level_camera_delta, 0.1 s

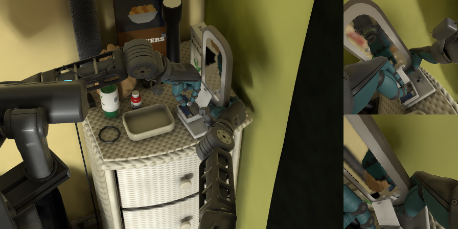R 108 1127 1080, -36 42 84, 92 -3 40, 18, tips 13 29 122, 17 61 125, 4 62 124, -12 62 120. L 25 1089 1051, 9 100 4, -89 10 -45, 2, tips 15 -34 124, 16 -57 126, 7 -45 63, -10 -43 57. Base. Camera 1171, -1 74 68, 100 2 0

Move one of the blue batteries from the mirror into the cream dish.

R496510497498500502485t509533485i502477490m501489496r499498500 L489502496500500501498t501491498i501508497m500500500r500500500 B500500500
